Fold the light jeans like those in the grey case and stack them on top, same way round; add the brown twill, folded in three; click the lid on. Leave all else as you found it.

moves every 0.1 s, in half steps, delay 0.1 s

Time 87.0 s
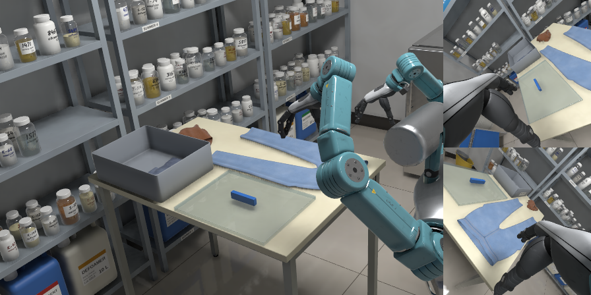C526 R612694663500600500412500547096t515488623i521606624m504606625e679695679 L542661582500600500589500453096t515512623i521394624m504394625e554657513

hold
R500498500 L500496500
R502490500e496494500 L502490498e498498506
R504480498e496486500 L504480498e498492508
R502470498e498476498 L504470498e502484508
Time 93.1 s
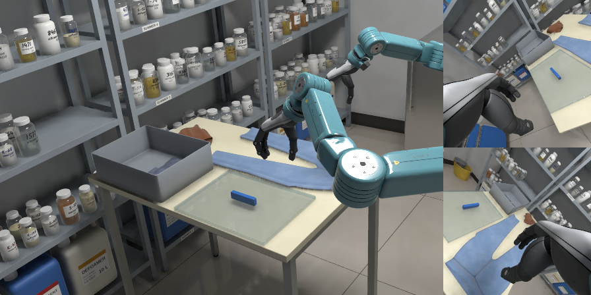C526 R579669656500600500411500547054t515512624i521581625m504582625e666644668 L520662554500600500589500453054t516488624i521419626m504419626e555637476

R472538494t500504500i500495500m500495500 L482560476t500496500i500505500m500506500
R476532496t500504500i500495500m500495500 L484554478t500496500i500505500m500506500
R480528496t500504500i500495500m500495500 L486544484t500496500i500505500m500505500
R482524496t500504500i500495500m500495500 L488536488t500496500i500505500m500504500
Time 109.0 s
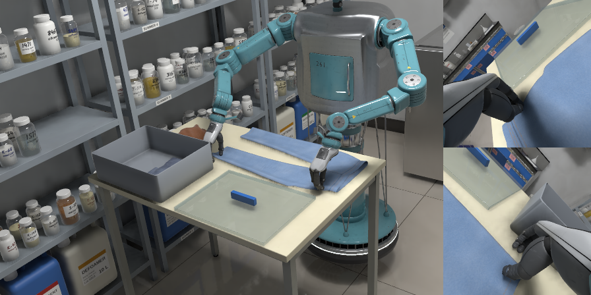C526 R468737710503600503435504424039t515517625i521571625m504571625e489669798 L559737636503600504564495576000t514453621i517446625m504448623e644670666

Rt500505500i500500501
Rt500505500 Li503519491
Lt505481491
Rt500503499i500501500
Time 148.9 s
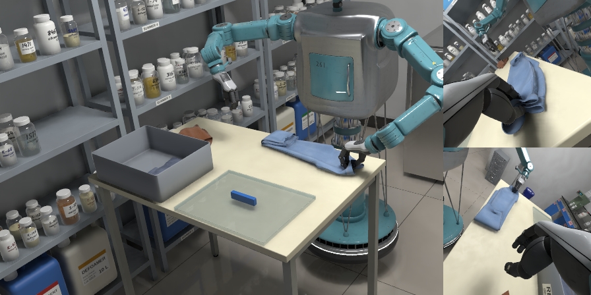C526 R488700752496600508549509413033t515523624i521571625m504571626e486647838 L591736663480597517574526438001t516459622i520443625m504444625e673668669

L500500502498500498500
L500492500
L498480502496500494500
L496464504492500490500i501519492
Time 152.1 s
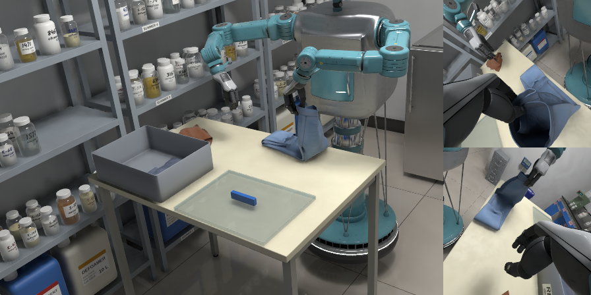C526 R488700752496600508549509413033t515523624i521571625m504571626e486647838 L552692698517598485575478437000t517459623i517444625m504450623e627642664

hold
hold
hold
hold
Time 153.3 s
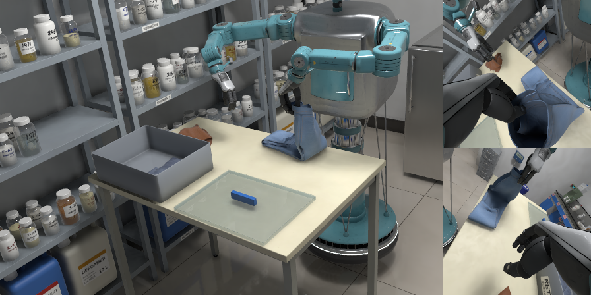C526 R486699752497600507539508408037t515521625i521573625m504572626e487647839 L547693702518597485574476437000t517459623i517444625m504450623e622642666

R486500498498526498500t500499500i500501500 L468508530496500498500
R488498496498526500500i500501500 L468510530498500496500
R488498496498524500500t500498500i500501500m500501500 L468510530498500496500
R488498496498524500500i500502500 L468512530496500498500
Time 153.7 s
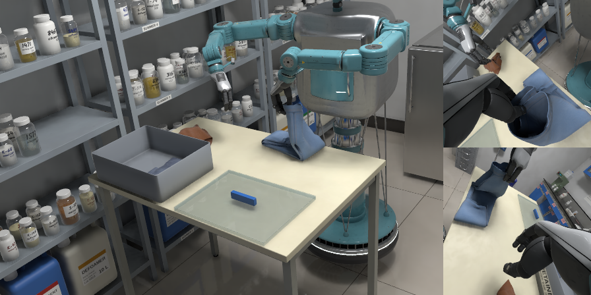C526 R483699751499600506520506402039t515520625i521574626m504574626e488646841 L539695709521596482573472438000t517459623i517444625m504450623e610641672

R488500498498524500500 L468514530496500498500
R488498498498524500500t500498500m500502500 L468516530498500498500
R488498498500524500500i500501500 L470518528498500498500
R486498496498524500500i500501500 L472522526496500498500
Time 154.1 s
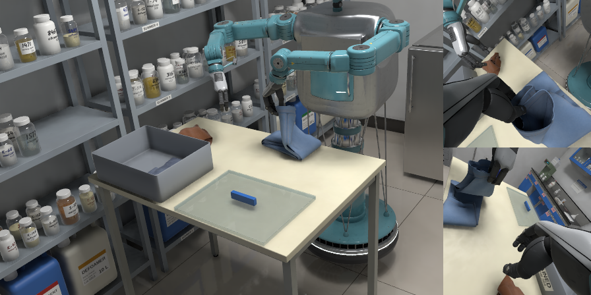C526 R481699750500600505504505400042t515518625i521575626m504575626e488646842 L533698715523595481573470438000t517459623i517444625m504450623e604642676

R488498496498524500500i500501500e502494506 L472526524496500496500
R488498498498524502500t500499500i500502500m500501500e502492506 L472528524
R488498498498524502500e500492500 L474528524498500498500
R488500496498524500500t500498500m500502500e500498500 L476530522496500498500
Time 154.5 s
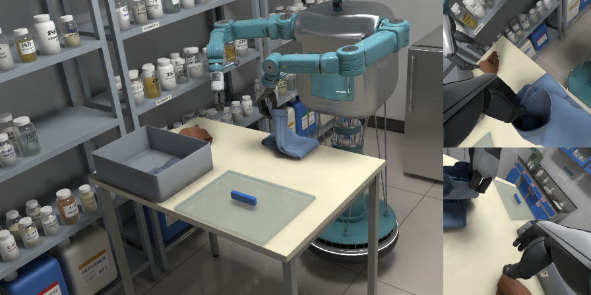C526 R478698749500600504484504401045t515517625i521577626m504577626e488645843 L527704720526594479572466439000t517459623i517444625m504450623e595645685

R488498496498524500500i500501500 L478532522496500496500
R488498498498524500500t500498500i500501500 L480534520
R488498498498524500500m500501500 L480536518496500498500
R488498496500524502500t500498500i500502500m500502500 L482538516496500498500e478532534
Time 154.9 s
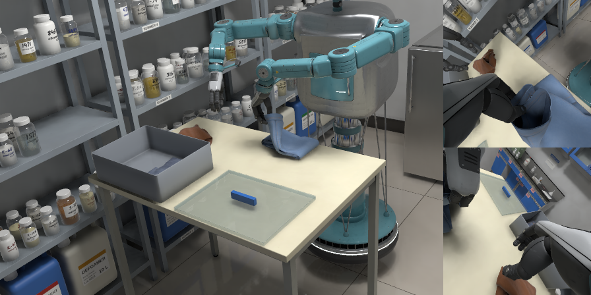C526 R476698749501600502469502405047t515516625i521578626m504578626e488645843 L523710724528593477571464440000t517459623i517444625m504450623e591648690

R488498498500524502500 L484538516496500496500e482540536
R488498498498526502500i500502500 L486542512498500496500
R488498498498526500500t500498500m500501500 L488542510496500498500
R488498496498524500500i500501500 L492544508496500498500
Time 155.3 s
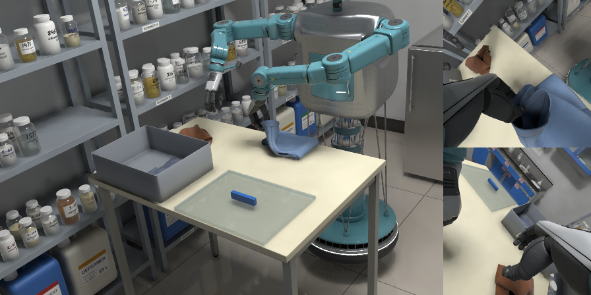C526 R473698748501600501450501413051t515514625i521580626m504580626e488646842 L519720727531592474570460441000t517459623i517444625m504450623e586656699

R488498496498522502500i500502500m500502500 L494542506496500496500
R490500498500520502500 L496536504
R494500498500516500500i500501500 L496528504498500498500
R496500498500510500500 L498520502
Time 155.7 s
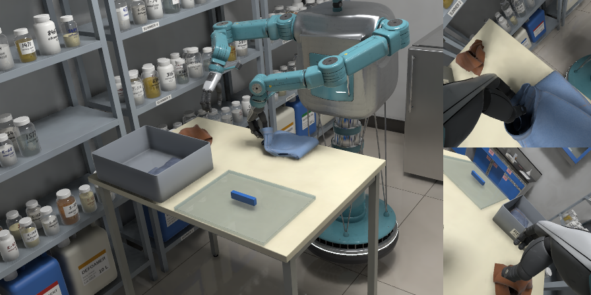C526 R471697747500600500439500421054t515513625i521582626m504582626e487646840 L518727728533590472569457442000t517459623i517444625m504450623e584659704

R496500500500506500500 L500514500
R498500500500504500500
hold
hold
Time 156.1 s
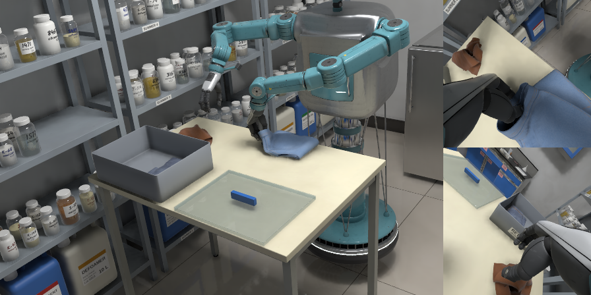C526 R470697747500600500435500424054t515513625i521582626m504582626e487646839 L518729728533590472569457442000t517459623i517444625m504450623e584661705

hold
L504502496t501476489i503520492m500504498
L506502494t499487495i503513495m500500499
L506502494t498503500i504500499m500491502
L504500496t498509501i504494500
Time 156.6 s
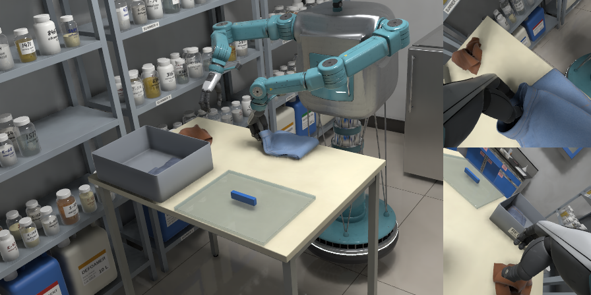C526 R470697747500600500435500424054t515513625i521582626m504582626e487646839 L519730727533590472569457442000t518460623i518444626m504449623e585661704

Lt497510501i503494500m500489502
Lt498509501i502494500
L496502506502500502500t499504500m500497500
L490504510504500504500t499500500i501498500
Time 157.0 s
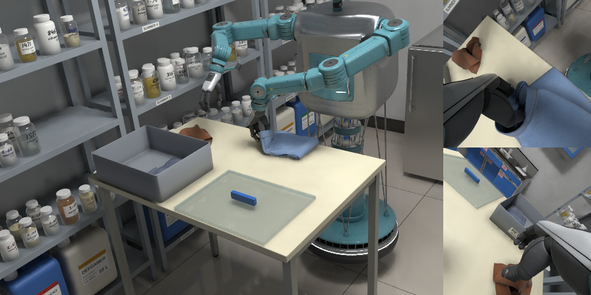C526 R470697747500600500435500424054t515513625i521582626m504582626e487646839 L519730727533590472569457442017t515469624i522437625m504437625e585661704

L484504514508500508500t500498500i501500500m500501500
L482500516510500510500t501496500i499501500
L482496516510500512500t501492498i499504499m500502499
L480492516508500512500t501492498i499505499m500503499
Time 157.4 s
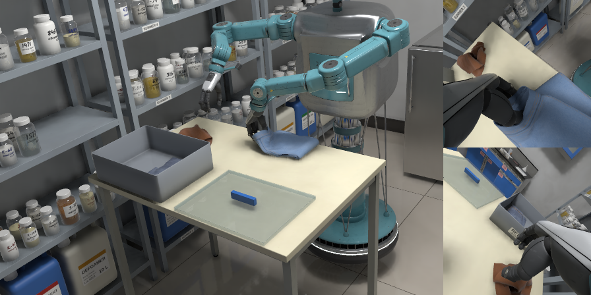C526 R470697747500600500435500424054t515513625i521582626m504582626e487646839 L516730730528593477571464440015t515467624i522437625m504438625e585662705

L484484514508500510500t500495498
L488476512510500510500t500499500i500501500m500501500
L492464506510500510500t500501500
L496456502508500508500t500502501i500498500
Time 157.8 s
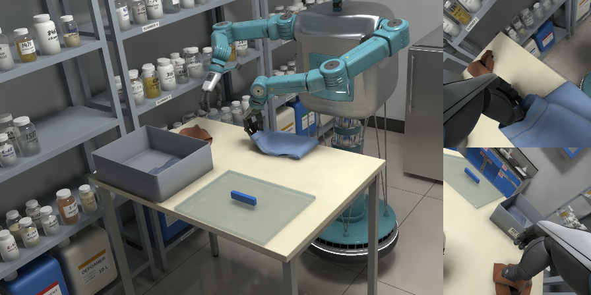C526 R470697747500600500435500424054t515513625i521582626m504582626e487646839 L512726733520597483574474438006t515462623i521441624m504440625e586662703

L504450496506500508500t500502501
L510448490506500506500t500506502i500497501m500497501
L510460486504498506500i500498501
L510472482504496504500t500506501i500497501m500496501
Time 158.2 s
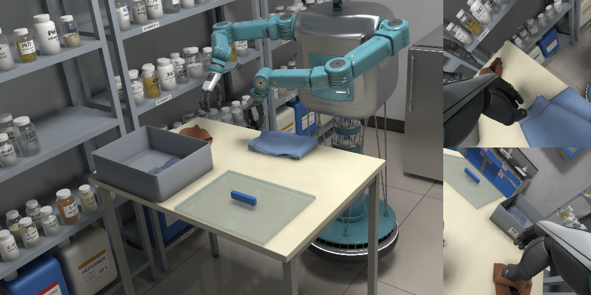C526 R470697747500600500435500424054t515513625i521582626m504582626e487646839 L513715732514598488576481437014t515467624i521438625m504438625e590659695

L516470470506492506500
L522460456508488508500m500499500
L528456448508484510500t500503500i500498500m500498500
L532458448508484510500t500501500i500499500m500499500
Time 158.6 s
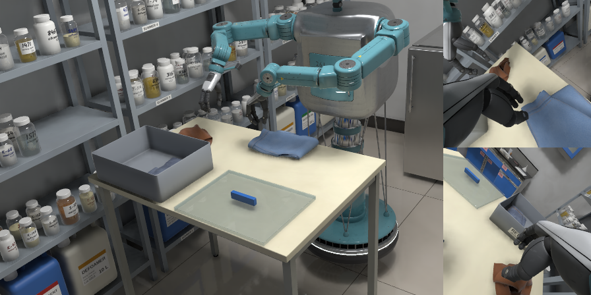C526 R470697747500600500435500424054t515513625i521582626m504582626e487646839 L517709725510599493580488442019t515470625i521436626m504436626e595658687

L536464446506484508500t500503500i500497500m500497500
L540470446506482508500t500501500i500499500m500499500e560490448
L542474446506482508500t500503500i500497500m500497500e566488450
L544478446504482508500t500501500i500499500m500499500
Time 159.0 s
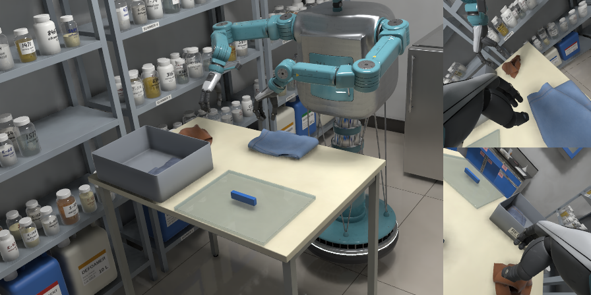C526 R470697747500600500435500424054t515513625i521582626m504582626e487646839 L525701714503600498588496452024t515472625i521434626m504434626e607656676

L546478446504482506500t500503500i500497500m500497500
L548480446504482506500t500501500i500499500m500499500
L548482446502482506500t500503500i500498500m500498500
L548484448502482506500t500502500
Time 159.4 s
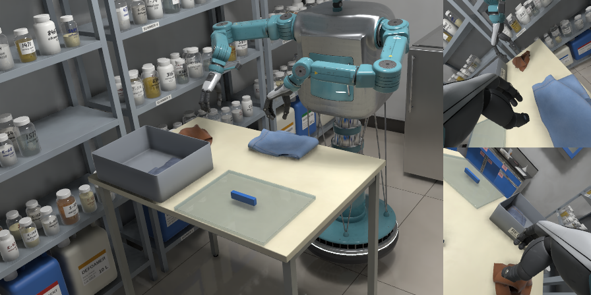C526 R470697747500600500435500424054t515513625i521582626m504582626e487646839 L534697703498600501593503464028t515474625i521431626m504431626e622655667

L548486448502484504500t500502500i500498500m500498500
L548488448502484504500
L550488448502482504500t500501500
L552490450502482504500t500501500
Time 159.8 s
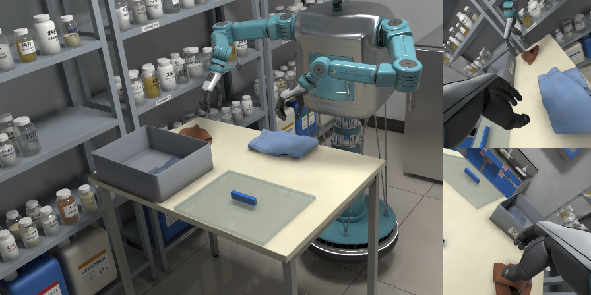C526 R470697747500600500435500424054t515513625i521582626m504582626e487646839 L545694692493600501597507476032t515476625i521430626m504430626e637655663

L554494450500482502500
L550496452500484500500e564488496
L538498464500488500500
L524500478500492500500
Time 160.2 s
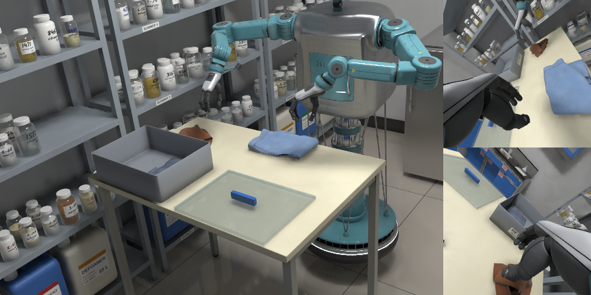C526 R470697747500600500435500424054t515513625i521582626m504582626e487646839 L556692682492600501599509489033t515477625i521429626m504429626e652654662

L512500492
hold
L500500500
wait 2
R504502500500502500500t500498500i500501500 L502500498
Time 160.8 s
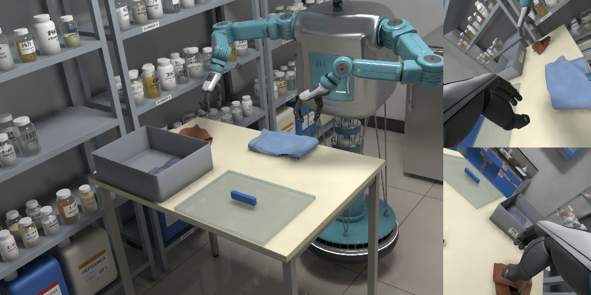C526 R470697747500600500435500424054t515513625i521582626m504582626e487646839 L558692680492600501599509491033t515477625i521429626m504429626e656653662

R508502498500506500500t500497500i500502500m500502500 L504498496500498500500
R516504494500512500500i500503500 L510496492500496500500
R524508492502518498500t500497500m500503500 L514496490500496500500
R534512488504524498500t501496500i500504500m500504500 L520494486500494500500
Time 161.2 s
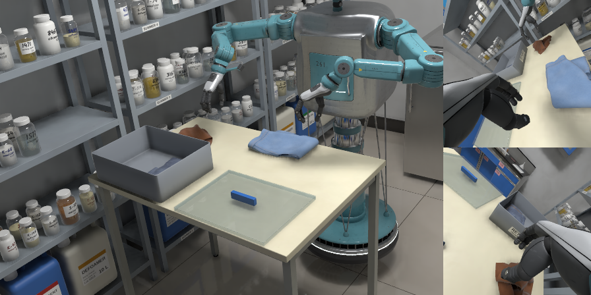C526 R474698746501600500429501429059t515510625i521584626m504584626e486647837 L560692679492600500599508493033t515477625i521429626m504429626e658653662

R542514486504530498500 L526492484500492500500
R544516486502532496500t500495500i500505500m500505500 L528492482500492500500
R542518488502534496500 L528492482500492500500
R542518488502534496500t500494500i500505500m500505500e490514446 L526492482500492500500
